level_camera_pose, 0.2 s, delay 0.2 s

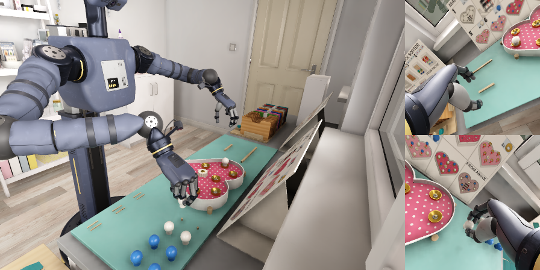R -32 405 509, 0 100 0, 84 0 -54, 17, tips 15 29 124, 24 62 125, 6 61 125, -10 40 61, -21 40 55. L 123 346 994, 0 100 0, -84 0 54, 56, tips 15 -11 124, 24 -82 126, 6 -82 125, -10 -40 66, -22 -39 59. Base. Camera 489, 2 39 92, 100 -6 0
R492601377500600500584500446017t500500500i500500500m500500500r500500500l500500500 L531587499500600500416500554056t500500500i500500500m500500500r500500500l500500500 B500500500

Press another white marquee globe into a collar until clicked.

R491597399500600500584500446002t501512497i499493498m500495497r499501496l500501497 Li501500500m500501500l501500500
